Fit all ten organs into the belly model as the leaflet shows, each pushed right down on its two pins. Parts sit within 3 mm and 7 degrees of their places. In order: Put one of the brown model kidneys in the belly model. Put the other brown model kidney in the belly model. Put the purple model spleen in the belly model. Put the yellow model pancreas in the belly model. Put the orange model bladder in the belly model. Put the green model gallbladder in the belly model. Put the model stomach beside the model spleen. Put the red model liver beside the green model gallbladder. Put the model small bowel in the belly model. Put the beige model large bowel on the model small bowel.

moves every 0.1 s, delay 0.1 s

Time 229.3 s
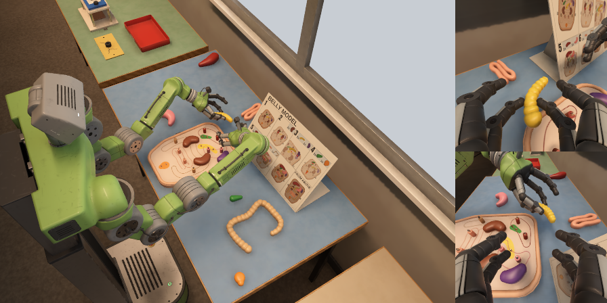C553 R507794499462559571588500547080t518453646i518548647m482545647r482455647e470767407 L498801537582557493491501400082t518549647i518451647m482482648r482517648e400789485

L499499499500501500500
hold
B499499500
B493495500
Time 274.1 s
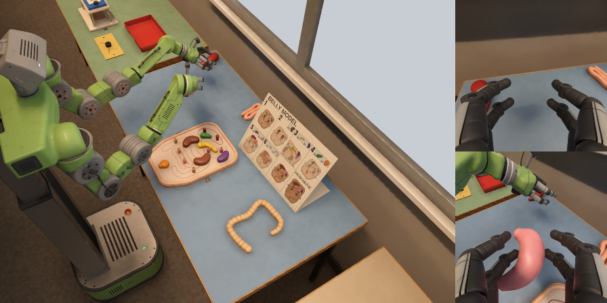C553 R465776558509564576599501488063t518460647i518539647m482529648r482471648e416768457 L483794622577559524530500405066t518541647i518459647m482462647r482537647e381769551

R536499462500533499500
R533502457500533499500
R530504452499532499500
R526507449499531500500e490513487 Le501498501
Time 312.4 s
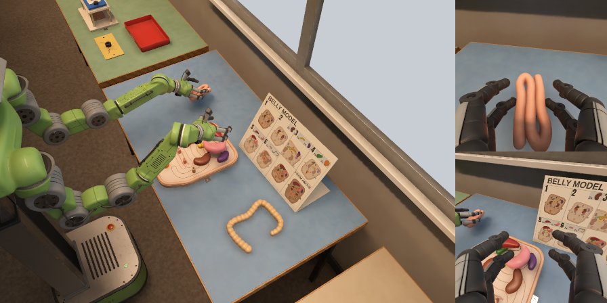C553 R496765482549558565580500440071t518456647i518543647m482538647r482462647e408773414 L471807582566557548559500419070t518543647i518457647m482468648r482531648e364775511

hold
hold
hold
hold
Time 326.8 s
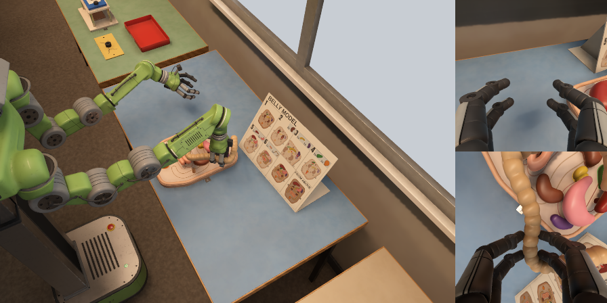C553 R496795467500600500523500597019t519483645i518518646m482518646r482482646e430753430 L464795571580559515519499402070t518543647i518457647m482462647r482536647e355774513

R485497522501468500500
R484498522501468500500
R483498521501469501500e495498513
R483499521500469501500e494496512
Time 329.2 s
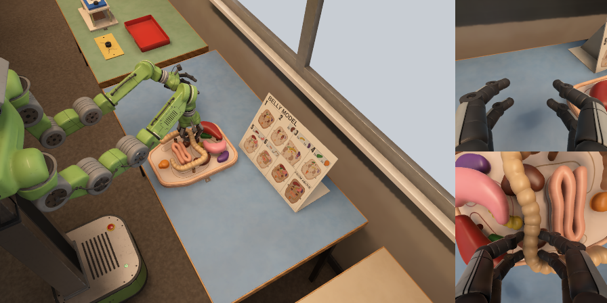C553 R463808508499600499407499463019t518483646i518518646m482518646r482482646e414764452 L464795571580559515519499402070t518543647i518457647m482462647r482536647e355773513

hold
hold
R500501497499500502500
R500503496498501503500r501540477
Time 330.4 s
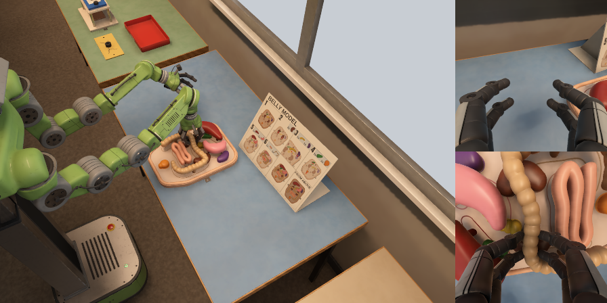C553 R464813507497600497407496464019t518483646i518518646m482518646r482482646e415764452 L464795571580559515519499402070t518543647i518457647m482462647r482536647e355773513

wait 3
Rt500497500i500500498m500500498r500499499
Rt500496500i500509500m500509500r500491500
Rt500495500i500509499m500509499r500491499
Ri500510499m500510499r500490499
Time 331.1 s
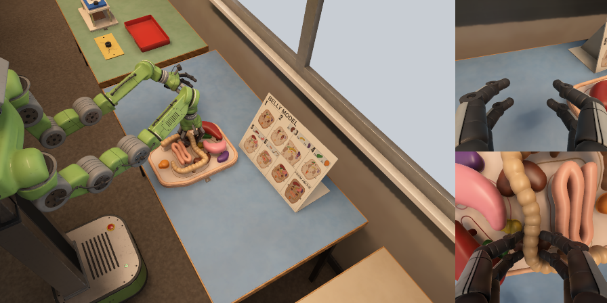C553 R464813507497600497407496464026t518480646i518522646m482522646r482478646e415764452 L464795571580559515519499402070t518543647i518457647m482462647r482536647e355773513

R498500498501500500500t500499500i500503500m500502500r500498500
Rt500501501i500498501m500497501r500503501
Ri500495501
Rm500496501r500504501
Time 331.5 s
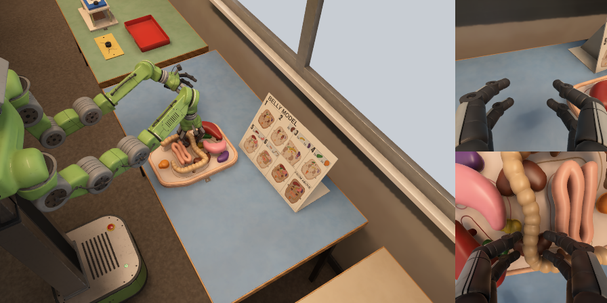C553 R464813507497600498407496464032t518479646i518527646m482526646r482474646e415765452 L464795571580559515519499402070t518543647i518457647m482462647r482536647e355773513

hold
hold
Rm500499500
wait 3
R499499497
R499500496
hold
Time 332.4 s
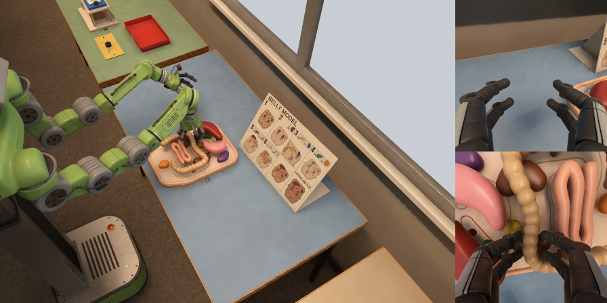C553 R464813507497600498407496464029t518479647i518523646m482523646r482477646e415765452 L464795571580559515519499402070t518543647i518457647m482462647r482536647e355773513

hold
hold
R499484498t500493500i500504500m500505500r500495500
R500470496t500487500i500510500m500510500r500490500
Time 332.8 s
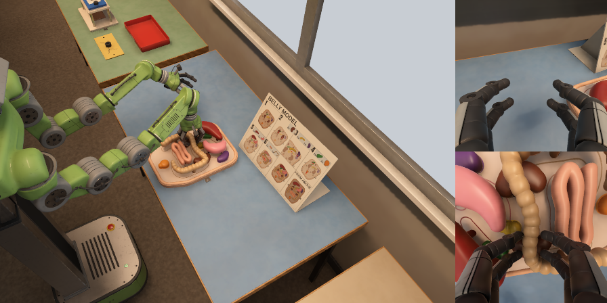C553 R464813507497600498407496464029t518479647i518523646m482523646r482477646e415765451 L464795571580559515519499402070t518543647i518457647m482462647r482536647e355773513

R506464483500503500500t500483500i500515500m500515500r500485500
R512466467500506500500t500482500i500518500m500518500r500482500
R517470454500508500500t500485500i500517500m500517500r500483500
R517475447500509500500r500489500
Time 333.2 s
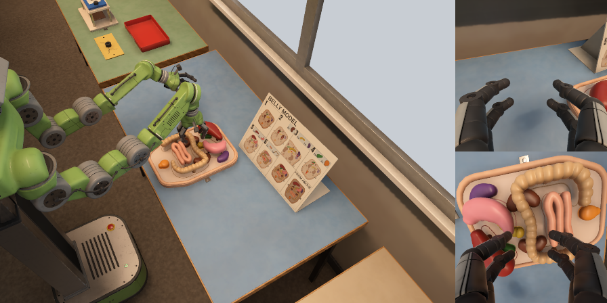C553 R467799498498600499405497469065t518459647i518540646m482539647r482460647e416760448 L464795571580559514518499402070t518543647i518457647m482462647r482536647e355773513

R516479444500510500500i500506500
R514481443499511499500
R511482442499511500500
R508483442499511500500
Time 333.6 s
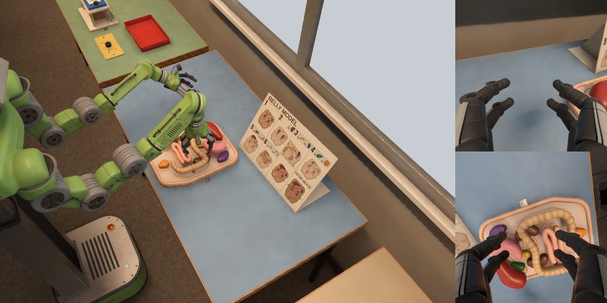C553 R474790475499600499401499484079t518453647i518548646m482548647r482453647e416755434 L464795571580559514518499402070t518543647i518457647m482462647r482536647e355773513

R505483443499511500500
R503485446499510500500
R501488456499508500500
R500492468499506500500
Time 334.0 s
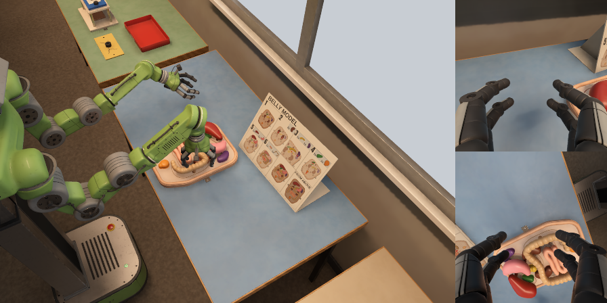C553 R476783452500600500400500499080t518452647i518548647m482548647r482453647e412749420 L464795571580559514518499402070t518543647i518457647m482462647r482536647e355773513

R499495483
R499498494
hold
hold
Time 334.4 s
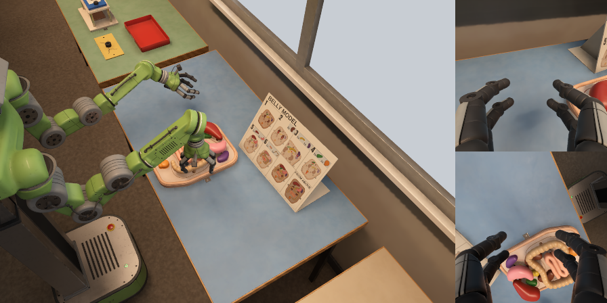C553 R476782446500600499400500502080t518452647i518548647m482548647r482453647e411747416 L464795571580559515519499402070t518543647i518457647m482462647r482536647e355773513

hold
R499499499
hold
R500499500
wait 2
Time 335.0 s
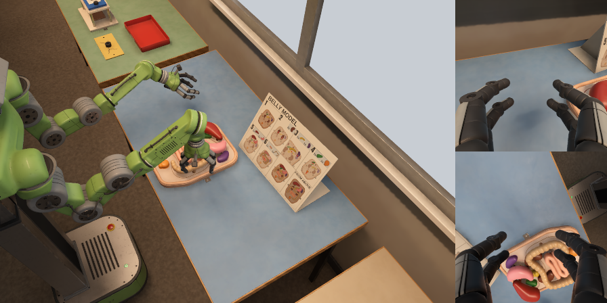C553 R476782446500600499400500502080t518452647i518548647m482548647r482453647e411747416 L464795571580559515519499402070t518543647i518457647m482462647r482536647e355773513

hold
hold
hold
hold
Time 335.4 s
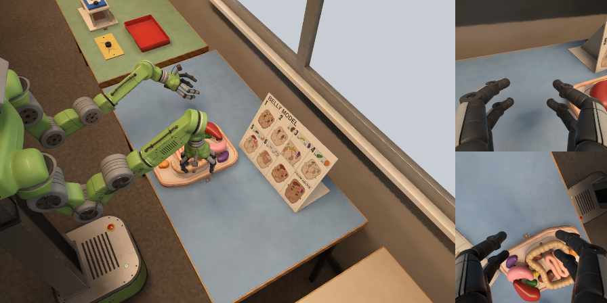C553 R476782446500600499400500502080t518452647i518548647m482548647r482453647e411746416 L464795571580559515519499402070t518543647i518457647m482462647r482536647e355773513

hold
hold
hold
hold
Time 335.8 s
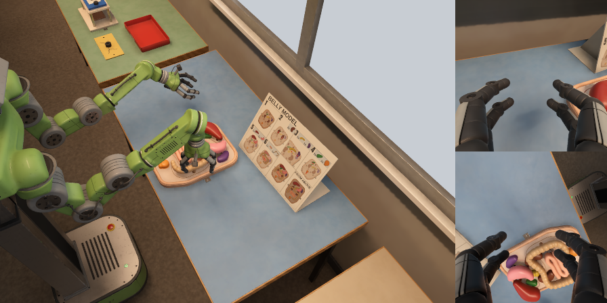C553 R476782446500600499400500502080t518452647i518548647m482548647r482453647e411747416 L464795571580559515519499402070t518543647i518457647m482462647r482536647e355773513

done
